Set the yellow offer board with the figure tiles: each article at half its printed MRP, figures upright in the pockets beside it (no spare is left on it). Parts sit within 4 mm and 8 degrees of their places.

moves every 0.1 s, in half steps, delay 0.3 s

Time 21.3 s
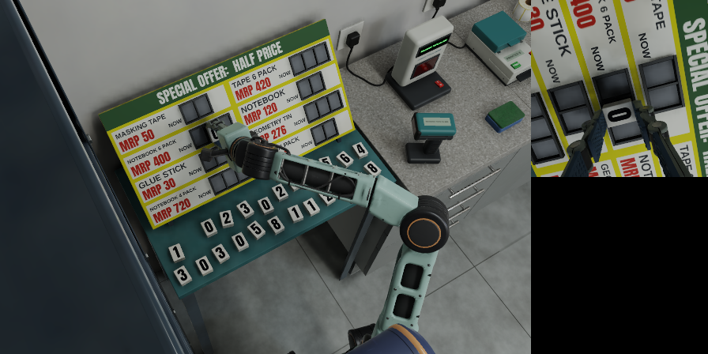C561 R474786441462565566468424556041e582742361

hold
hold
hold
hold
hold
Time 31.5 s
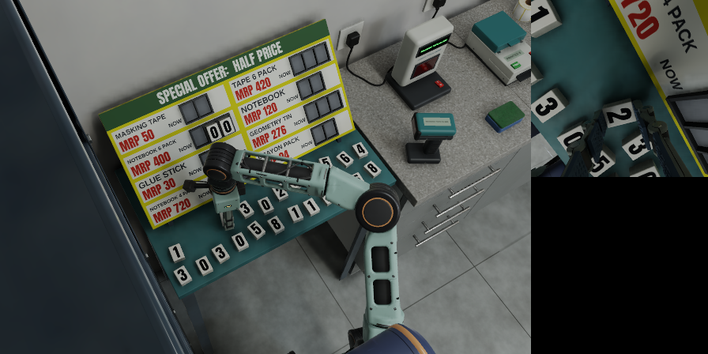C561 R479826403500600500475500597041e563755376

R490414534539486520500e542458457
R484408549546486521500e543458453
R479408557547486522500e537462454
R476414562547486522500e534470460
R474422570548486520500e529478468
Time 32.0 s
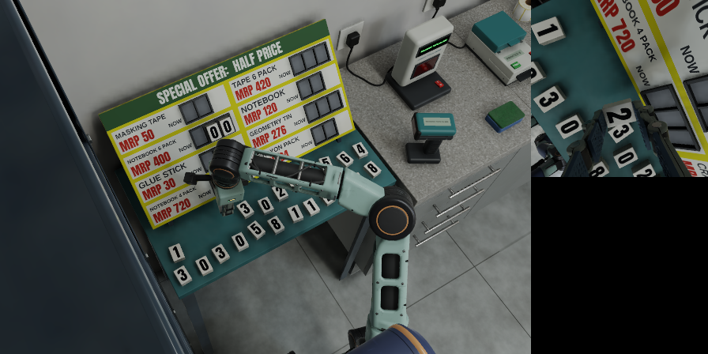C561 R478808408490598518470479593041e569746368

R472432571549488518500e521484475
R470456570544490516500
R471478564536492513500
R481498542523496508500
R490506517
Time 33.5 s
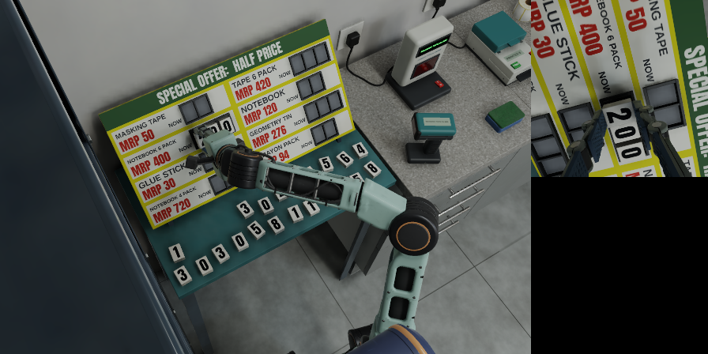C561 R466785436462565566468424556041e575739359

R499502502500500500509
hold
hold
hold
hold
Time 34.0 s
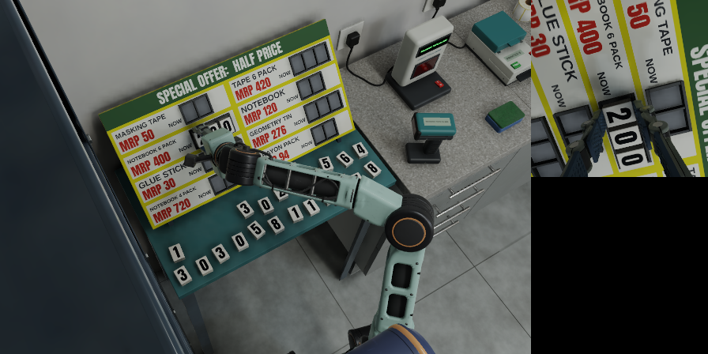C561 R465787438462565566468424556047e574741360

hold
R507490488
R515480474498500499500
R521484450491500492500e513490485
R522500428478498486500e507494492
R520520408470498481500e497496496
R518538398464498478500e488500500
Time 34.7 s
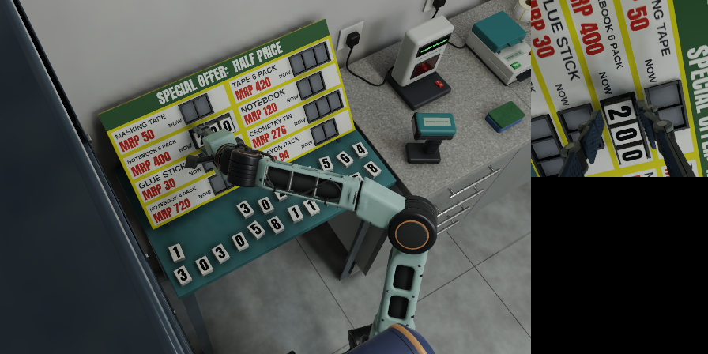C561 R467785435462565566468424556050e576739358

R516552394463498477500e482504508
R515556396464498475500e478508515
R514564398462496474500
R514568402461496476500
R512574406460498478500
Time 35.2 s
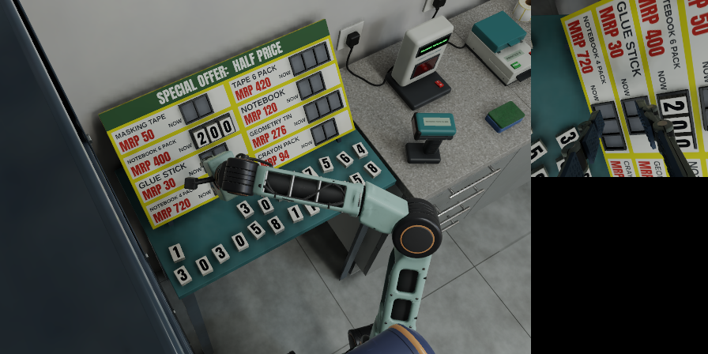C561 R472791411474585545456448573050e575738357

R510578412463498477500
R509576431468496480500e468534541
R506568453474498485500e472538542
R502546476484500491500
R500522491
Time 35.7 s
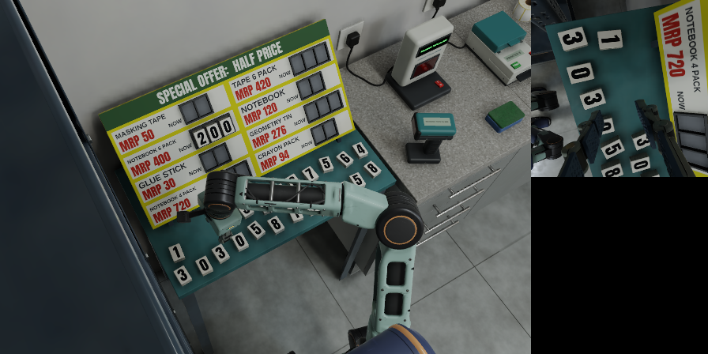C561 R475808387491598516447482583050e567742363

R501508498
hold
hold
hold
R499508502
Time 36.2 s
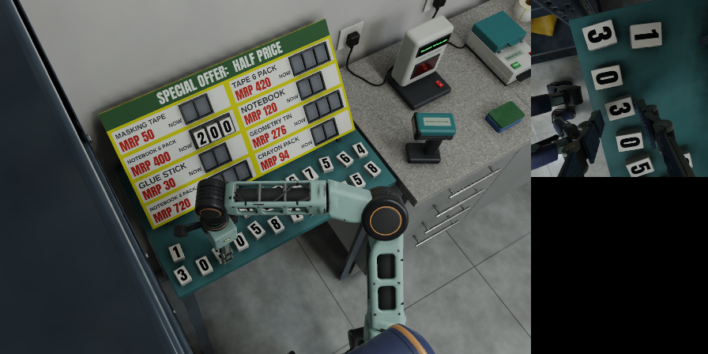C561 R476821378500600501445500584050e563747369

R499518502
R500522500
R501520498
R500514500
R500508500497500501482
R500504500
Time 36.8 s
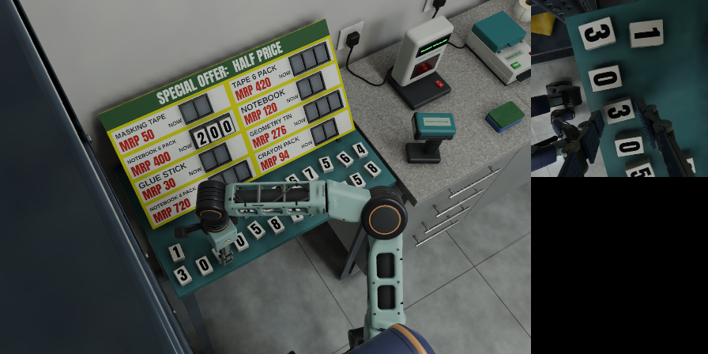C561 R476824379500600501445500584050e563748370

R500502500500500500500
hold
hold
hold
hold
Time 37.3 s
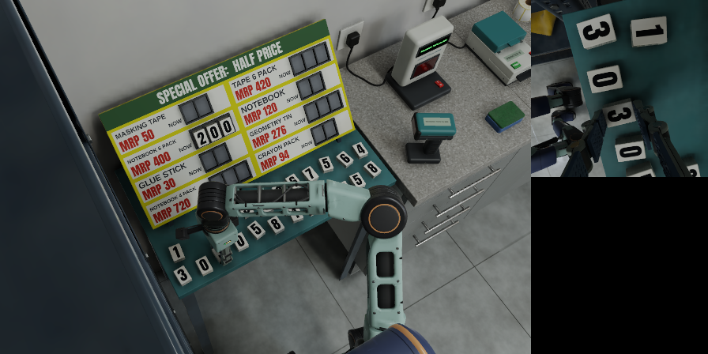C561 R476826379500600500445500584041e563749370

R500480500
R501458503503500502500
R504448514514502508500
R507450532528502516500e543464460
R509456549537502521500e558464454
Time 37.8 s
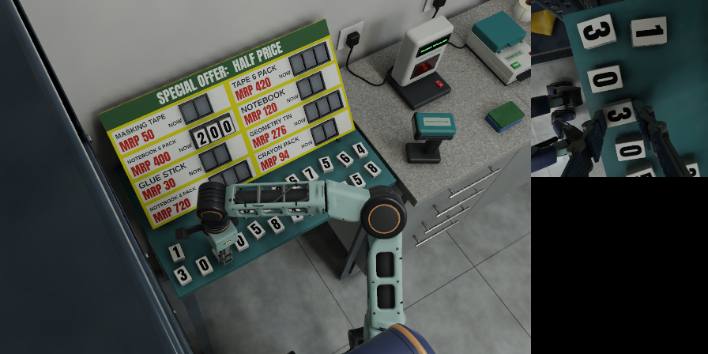C561 R476824379500600500445500584041e563748370

R511462566541504525500e565464449
R510468577544504527500e563470448
R509476578544504527500
R507484582544504527500
R504492583543502526500
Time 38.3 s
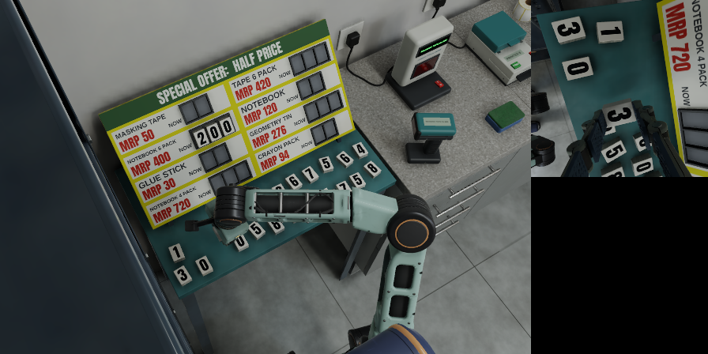C561 R478812389485595526449470581041e576739359

R498504572537502523500e506480460
R494514556532502520500e488480468
R492514535518500512500e484488484
R494510515
hold
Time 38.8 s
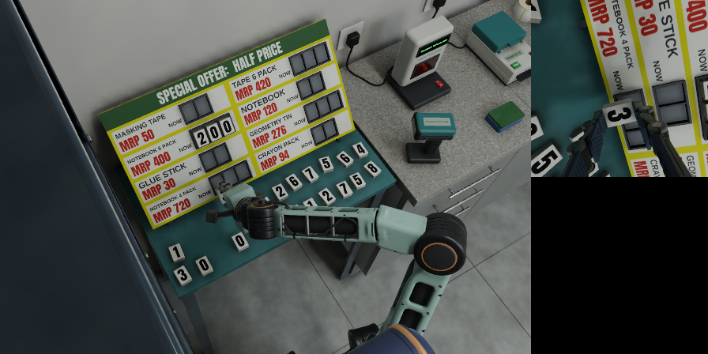C561 R480808411466572561464430562041e585733346

hold
R502500501
hold
hold
hold
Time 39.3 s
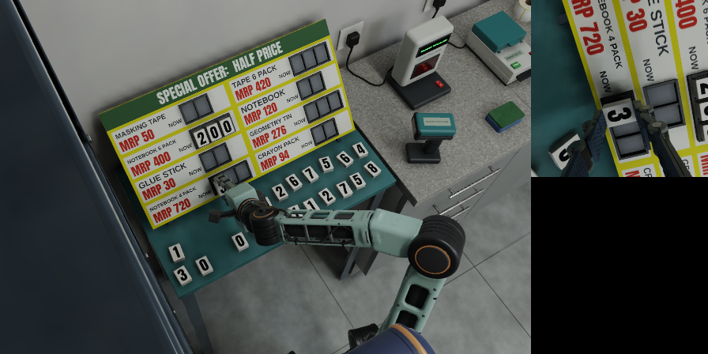C561 R478811415462565566468424556041e582732344

R494506506502500501500
R491512511
R490514513
R493510512
R493508508
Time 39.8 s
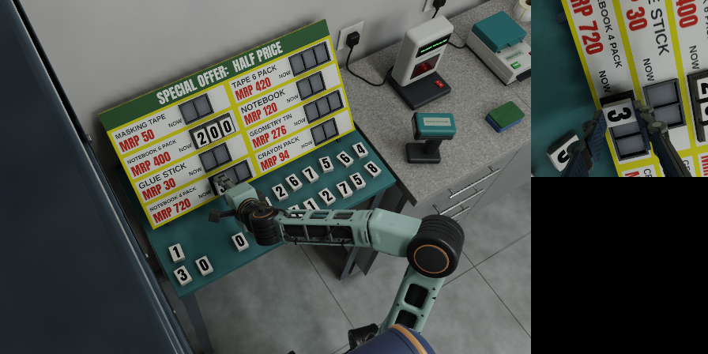C561 R478812416462564566468423556041e582732345

R498504503500500500510
R499502502500500500509
hold
hold
hold
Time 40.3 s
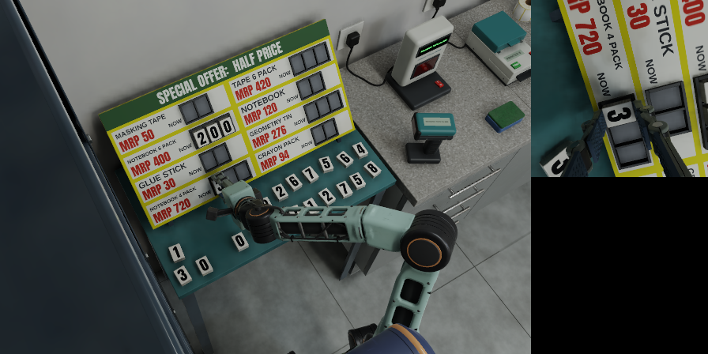C561 R476814419462564566468423556046e580733348

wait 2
R507490488
R512478475498502499500
R499472456485502494500
R480474441471502486500
R458484424461504480500e466520548
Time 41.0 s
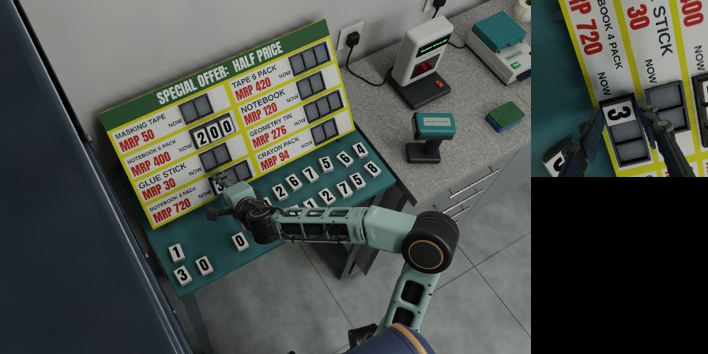C561 R477813417462564566468424556050e580733347

R439494413454504479500
R429508414451504477500
R425514417452504475500
R426524424455504475500e374558560
R430532429455504477500e372570552
